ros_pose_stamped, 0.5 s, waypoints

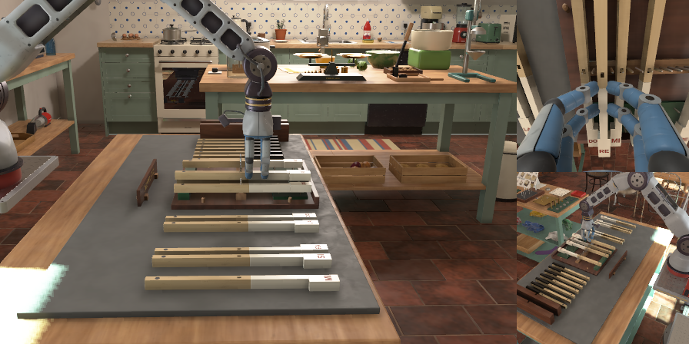R 907 25 903, -2 0 -100, 0 100 0, 7, tips 18 -12 146, 18 12 146, -18 12 146, -18 -12 146. Base. Camera 866 -1159 1286, 4 95 -31, 100 -4 1
pose: {position: {x: 0.9071, y: 0.0253, z: 0.9030}, orientation: {x: 0.001, y: -1.000, z: -0.002, w: 0.008}}
gripper: {position: 0.0073}
thumb: {thumb_x: 0.0185, thumb_y: -0.0115, thumb_z: 0.1462}
index: {index_x: 0.0184, index_y: 0.0118, index_z: 0.1463}
middle: {middle_x: -0.0184, middle_y: 0.0116, middle_z: 0.1464}
ring: {ring_x: -0.0184, ring_y: -0.0116, ring_z: 0.1462}
base: {forward: 0.0000, left: 0.0000, turn_left: 0.000}

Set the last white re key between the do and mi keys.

pose: {position: {x: 0.9073, y: 0.0252, z: 0.8919}, orientation: {x: 0.001, y: -1.000, z: -0.002, w: 0.008}}
gripper: {position: 0.0000}
thumb: {thumb_x: 0.0185, thumb_y: -0.0080, thumb_z: 0.1442}
index: {index_x: 0.0184, index_y: 0.0058, index_z: 0.1438}
middle: {middle_x: -0.0184, middle_y: 0.0051, middle_z: 0.1440}
ring: {ring_x: -0.0184, ring_y: -0.0051, ring_z: 0.1437}
base: {forward: 0.0000, left: 0.0001, turn_left: 0.000}
